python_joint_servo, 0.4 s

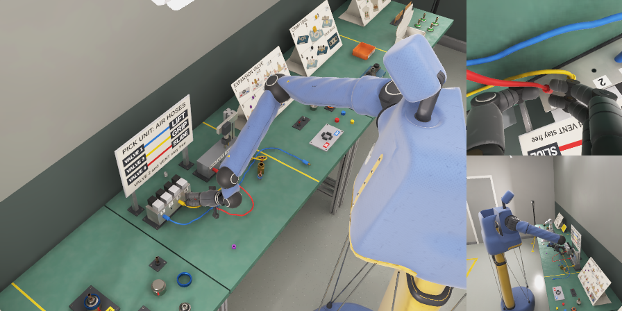R joints 64 32 -106 99 -53 -80 108, 811 -198 46, 75 -33 -58, 62 67 41, 15, tips 0 -20 158, 15 18 160, -15 18 160. Torso joints 909. Camera 312 1094 1699, 17 -68 -71, -97 -24 0
arm.servo_j([1.125, 0.560, -1.843, 1.724, -0.921, -1.404, 1.891])
arm.gripper.move(0.015)
arm.move_thumb(0.000, -0.020, 0.158)
arm.move_index(0.015, 0.018, 0.160)
arm.move_middle(-0.015, 0.018, 0.160)
torso.move(0.909)

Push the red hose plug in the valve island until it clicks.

arm.servo_j([1.133, 0.560, -1.855, 1.721, -0.912, -1.397, 1.890])
arm.gripper.move(0.001)
arm.move_thumb(0.000, -0.013, 0.158)
arm.move_index(0.015, 0.009, 0.160)
arm.move_middle(-0.015, 0.010, 0.160)
